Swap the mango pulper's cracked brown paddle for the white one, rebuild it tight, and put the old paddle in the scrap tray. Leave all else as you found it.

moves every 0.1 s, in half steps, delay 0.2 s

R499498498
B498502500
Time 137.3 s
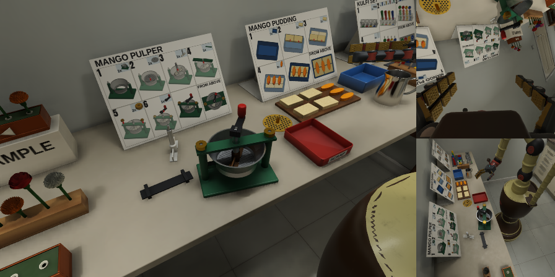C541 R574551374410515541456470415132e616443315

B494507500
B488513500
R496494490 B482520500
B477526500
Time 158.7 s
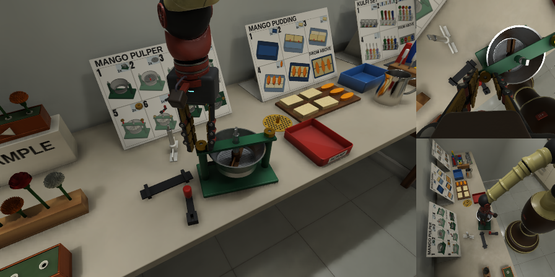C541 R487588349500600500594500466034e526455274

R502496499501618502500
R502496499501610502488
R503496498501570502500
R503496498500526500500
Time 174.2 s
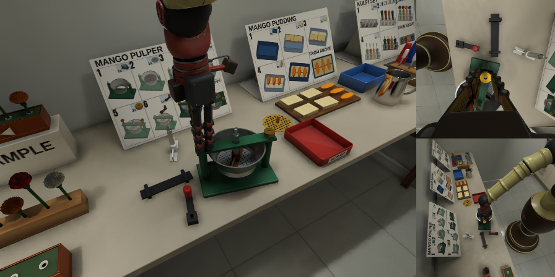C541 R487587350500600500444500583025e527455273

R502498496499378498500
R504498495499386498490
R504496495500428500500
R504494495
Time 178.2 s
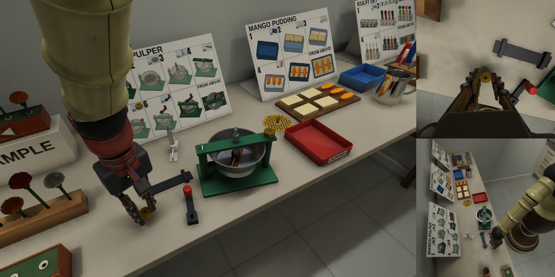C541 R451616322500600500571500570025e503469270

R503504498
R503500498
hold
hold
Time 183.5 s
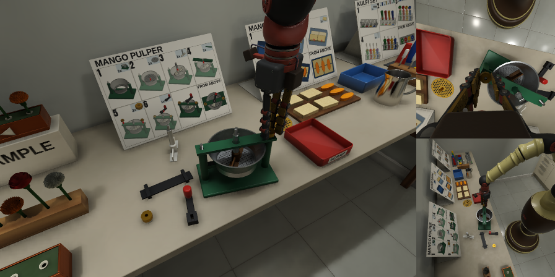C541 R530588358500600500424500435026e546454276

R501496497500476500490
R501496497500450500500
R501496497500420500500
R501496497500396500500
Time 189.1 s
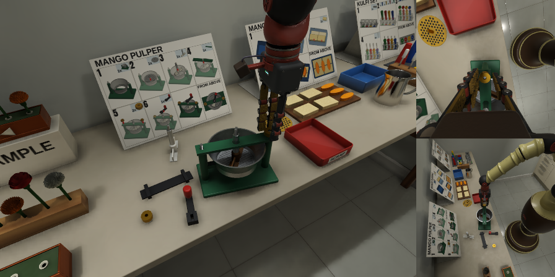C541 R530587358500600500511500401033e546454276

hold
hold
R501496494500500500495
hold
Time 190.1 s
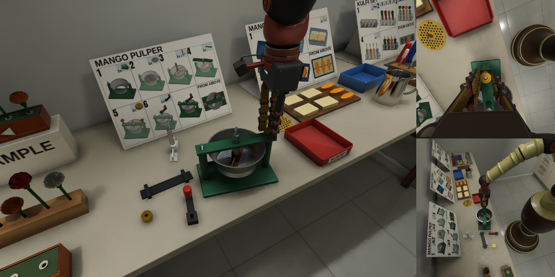C541 R530587358500600500526500403025e546454276

R501496494502380499500
R501496494502380499500
R501496494499380498500
R501496494499382498500
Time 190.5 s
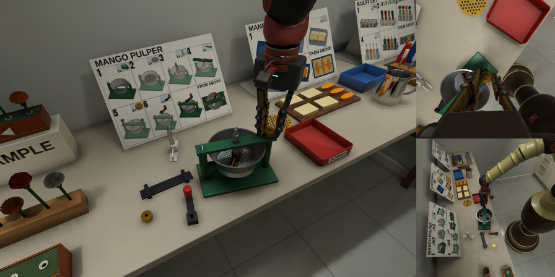C541 R530587358500600501591500458025e546454275

R501496494499382498500
R501496494499380498500
R501496494499380498500
R501496494501380497500
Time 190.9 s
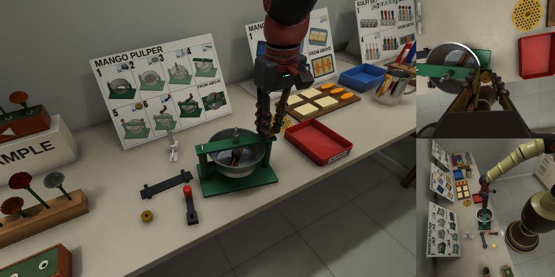C541 R530587358499600500590500544025e546454275

R501496494501380497500
R501496494501380497500
R502496496499380498500
R502496496499380498500
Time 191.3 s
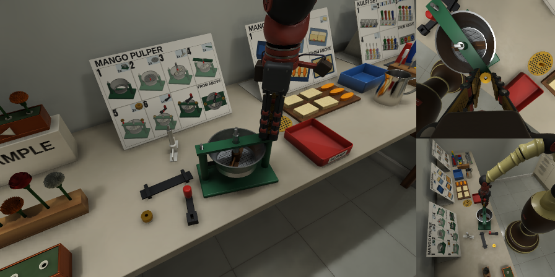C541 R530587358499600500523500597025e546454275

R502496496501380497500
R502496496501380497500
R502496496500382500500
R502496496500382500500
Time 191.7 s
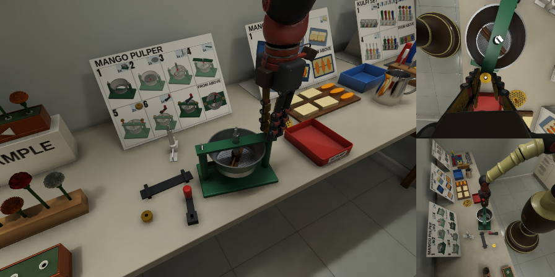C541 R530587358500600500440500580025e546454276

R502496496500388500515
R502496496500428500509
hold
hold
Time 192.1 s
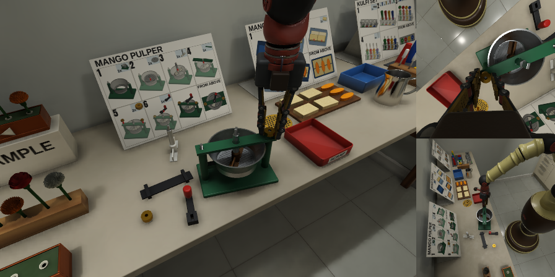C541 R530587358500600500401500511025e546454276

R501496497500498500500
hold
R500498500500508500500
R502498499500550500500
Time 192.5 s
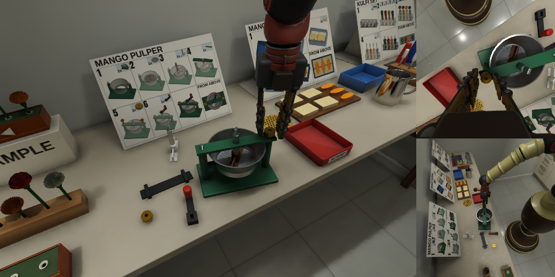C541 R530587358500600500400500506034e546454276

R501496497500592500500
R501496497500612500500
R501496497500616500500
R501498497500618500500
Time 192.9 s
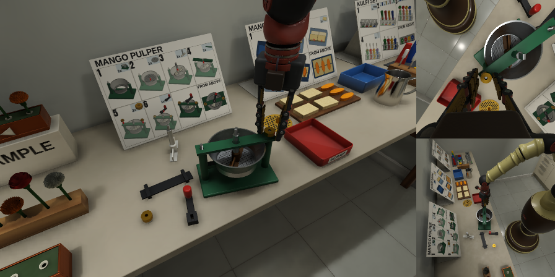C541 R530587358500600500413500550034e546454276

R502498499500618500500
R502498499500618500500
R501496497500616500500
R501496497500616500500
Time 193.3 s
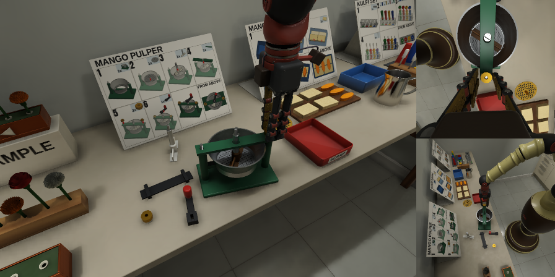C541 R530587358500600500484500599034e546454276

R501496497500618500500
R502498499500618500500
R502498499501616502500
R501496497501616502500
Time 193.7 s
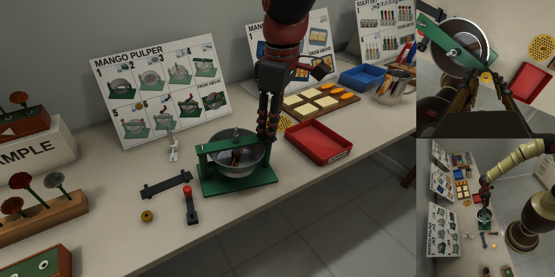C541 R530587358500600500566500575034e546454276

R501496497500618500500
R501496497500618500500
R501496497500616500500
R501496497501616502500
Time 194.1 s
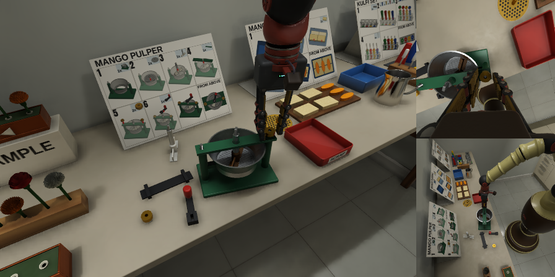C541 R530587358500600500600500497034e546454275

R502498499501618502500
R502498499498618501500
R501496497498616501495
R501496497500616500500
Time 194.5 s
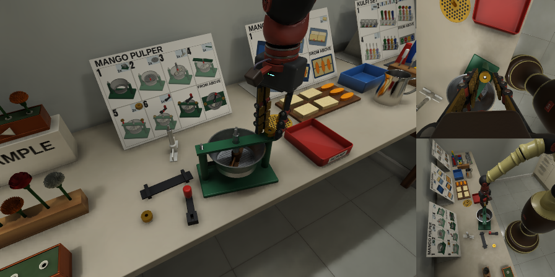C541 R530587358500600500561500421034e546454275

R501496497502610499488
R501496497501568502500
R500498500501524502500
R501498497
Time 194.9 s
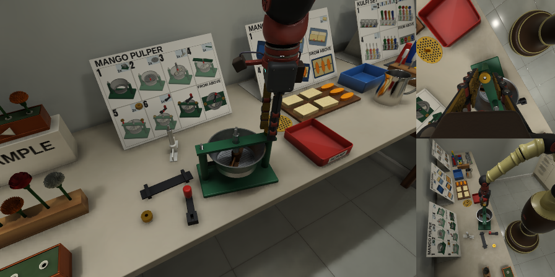C541 R530587358500600500485500401031e546454276

hold
hold
R501498497500492500495
R501498497500450500500
R500498496500406500500
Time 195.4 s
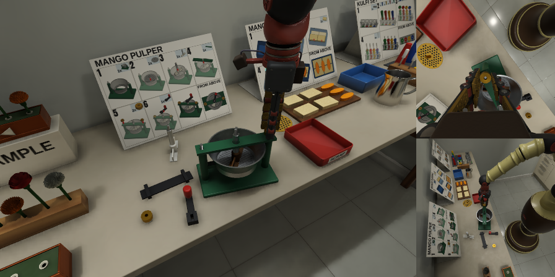C541 R530587358500600500480500402025e546454275

R500498496499386498500
R500498496499382498500
R500498496500382500500
R500498496500382500500
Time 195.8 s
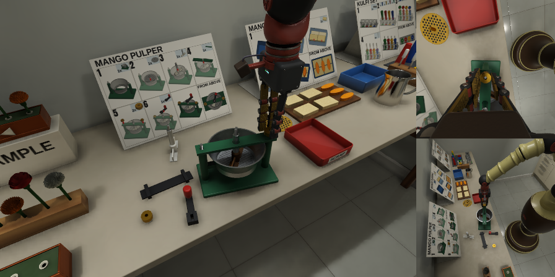C541 R530587358500600500537500407025e546454275

R500498496500382500500
R501498494500382500500
R501498494499382498500
R500498493499382498500
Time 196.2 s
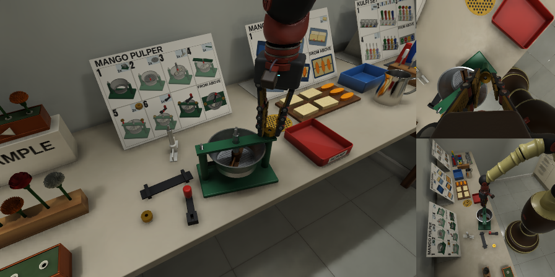C541 R530587359500600500595500470025e546454275

R500498493499382498500
R501498494499382498500
R503498493499382498500
R503498493499382498500
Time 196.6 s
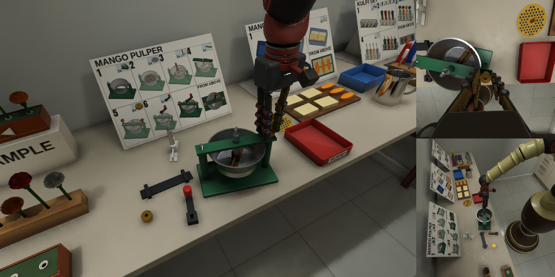C541 R530587359500600500584500554025e546454275

R503498493501382497500
R503498493501382497500
R503498493499382498500
R504498495499382498500
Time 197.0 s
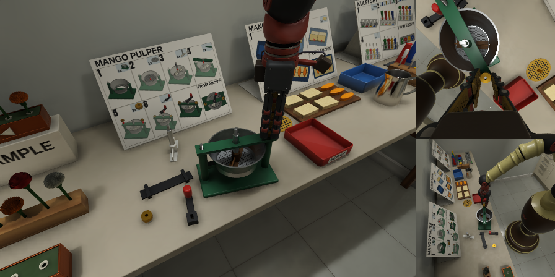C541 R530587358500600500511500599025e546454275

R504498495499384498500
R504498495499384498500
R504498495500382500500
R502498496500390500514
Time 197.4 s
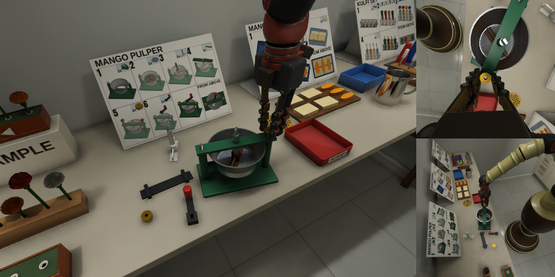C541 R530587358500600500431500572025e546454275

R502498496501430497509
hold
R502498496500496500500
hold
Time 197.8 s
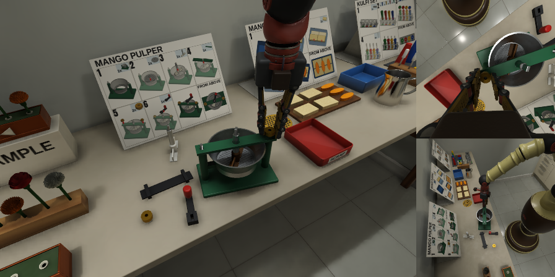C541 R530587358500600500400500508025e546454275

hold
hold
hold
hold
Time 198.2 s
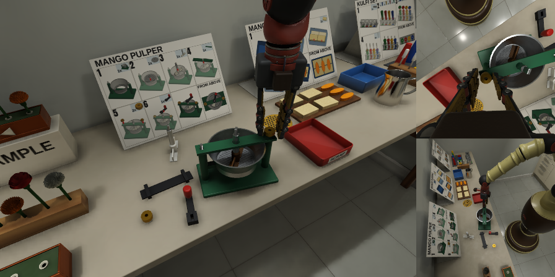C541 R530587358500600500400500506034e546454275

hold
hold
R499496498
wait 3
R502498499500548500500
R502498499500598500500
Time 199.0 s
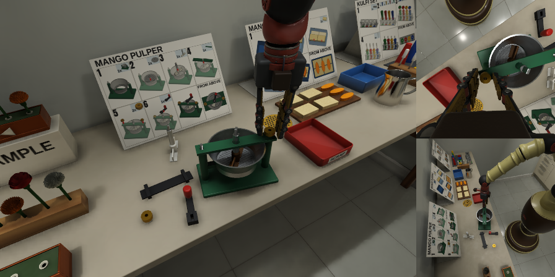C541 R530587358500600500400500506034e546454275

R502496499500616500500
R501496497500618500500
R501496497501618502500
R501498497501616502500
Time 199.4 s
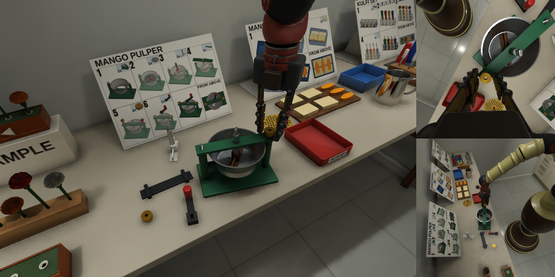C541 R530587358500600500419500559034e546454276

R502496499500616500500
R502496499500618500500
R501496497500618500500
R501498497500616500500
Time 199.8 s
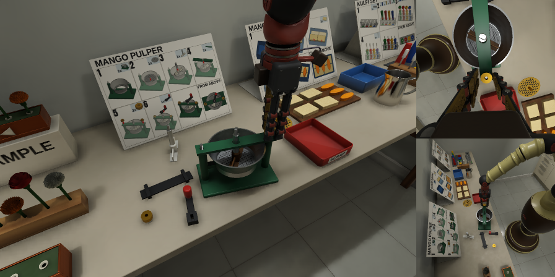C541 R530587358500600500494500600034e546454275

R501498497500616500500
R501496497500618500500
R502496499501618502500
R502496499501616502500
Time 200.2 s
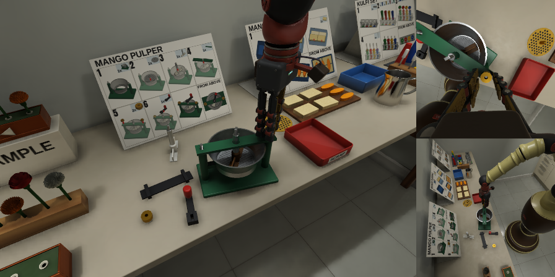C541 R530587358500600500574500568034e546454275

R501498497498616501500
R501496497498618501500
R502496499500618500500
R502496499501616502500
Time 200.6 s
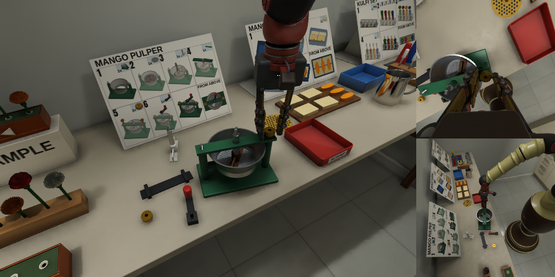C541 R530587358500600500599500486034e546454275

R501498497501616502500
R501498497500618500496
R501496497500618500500
R499496498500608500488
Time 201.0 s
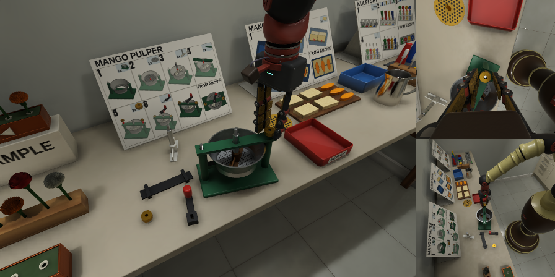C541 R530587358500600500552500415034e546454275

R501496497500568500500
hold
R501498497500504500500
hold
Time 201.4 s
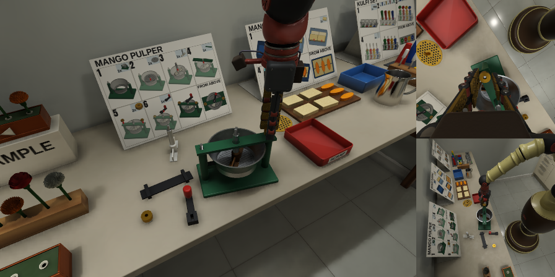C541 R530587358500600500482500402028e546454275

hold
R501498497500490500495
R501498497500450500500
R500498496500408500500
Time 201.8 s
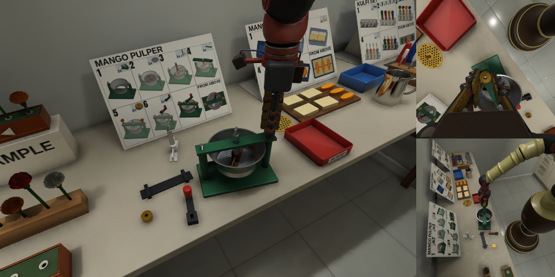C541 R530587358500600500480500402026e546454275

R500498496500386500500
R500498496500382500500
R500496496500382500500
R500496496500384500500
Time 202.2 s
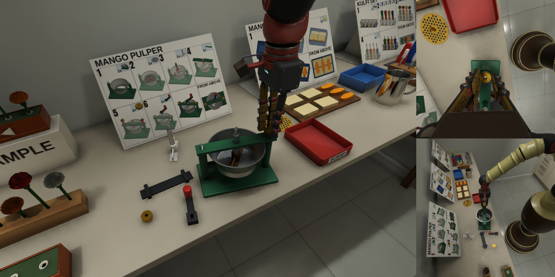C541 R530587358500600500537500407026e546454275

R500496496500384500500
R500496496500382500500
R500496496500382500500
R500496496499382498500
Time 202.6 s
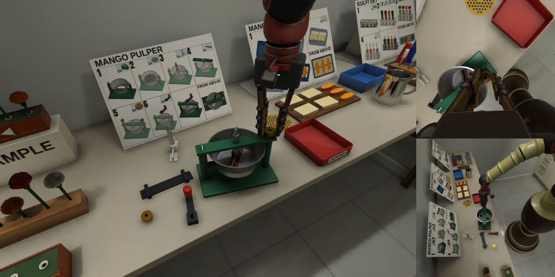C541 R530587358500600500595500469025e546454275

R500496496499382498500
R499496494500382500500
R499496494500384500500
R499496494499384498500
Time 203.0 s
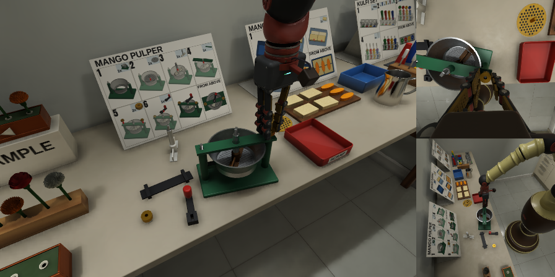C541 R530587358500600500584500554025e546454275

R499496494499382498500
R499496494500382500500
R501496494500382500500
R501496494500382500500
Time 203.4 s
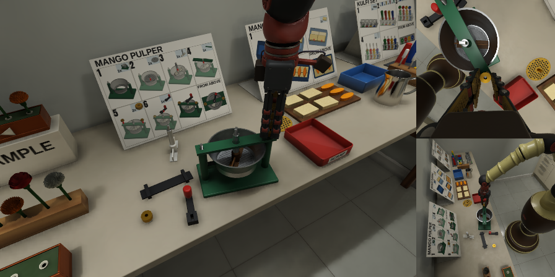C541 R530587358500600500512500599025e546454275

R501496494500382500500
R501496494502382499500
R500496496501384497500
R500496496499392498490
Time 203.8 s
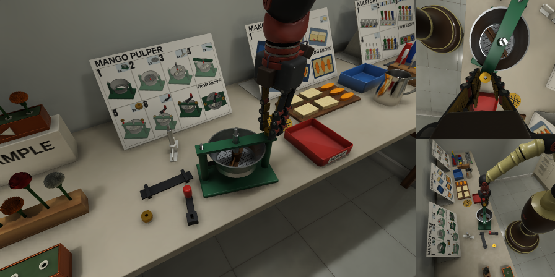C541 R530587358500600500431500572025e546454275

R501494497498432501500
R502492496500474500500
R502490496500496500500
R500490496
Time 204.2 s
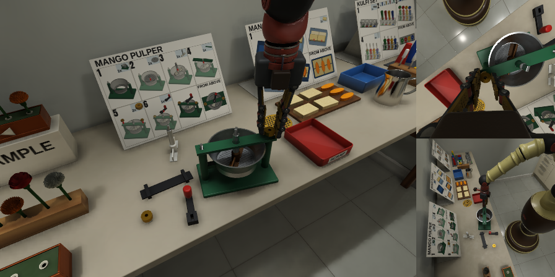C541 R530586358500600500400500508025e546454275

R501492497
hold
Re497494514
hold
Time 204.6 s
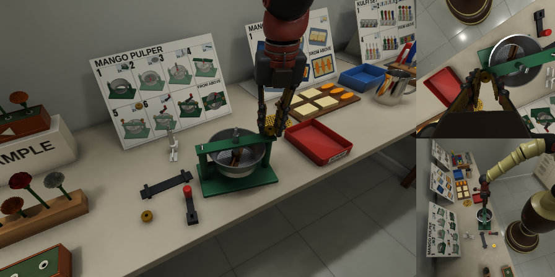C541 R530586358500600500400500505025e546454275

hold
R503476498500504500500
R504460500500510500500
R511462503500526500500
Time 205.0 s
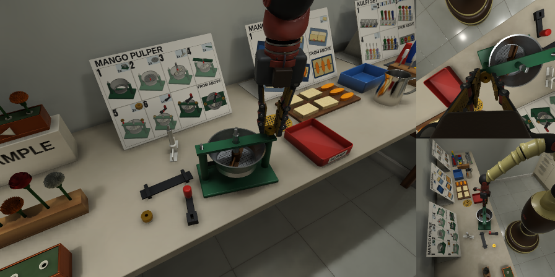C541 R530585358500600500400500506025e546453275

R516480507500546500500
R519492512500566500500
R519498512500580500500
R520498509500588500500
